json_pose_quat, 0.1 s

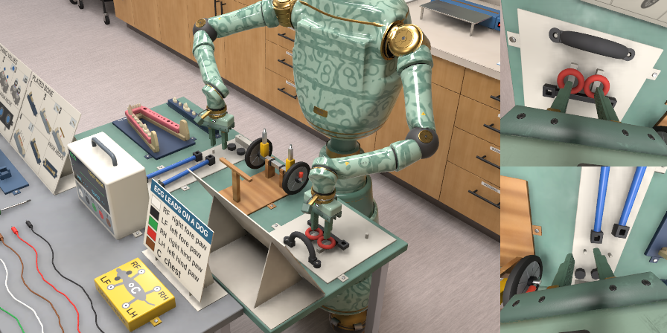R 387 -258 88, 0 0 -100, 26 -97 0, 37. L 467 274 51, 0 0 -100, -12 -99 0, 42. Base. Camera 1557 1097 1202, -58 -59 -56, -71 71 -2
{"right": {"position": [0.387, -0.258, 0.088], "rotation": [0.002, -0.991, -0.132, 0.002], "gripper": 0.037}, "left": {"position": [0.467, 0.274, 0.051], "rotation": [0.002, -0.998, 0.058, -0.002], "gripper": 0.042}, "base": [0.000, 0.000, 0.000]}

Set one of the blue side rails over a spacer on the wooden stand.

{"right": {"position": [0.403, -0.282, 0.066], "rotation": [-0.001, -1.000, -0.014, -0.001]}}
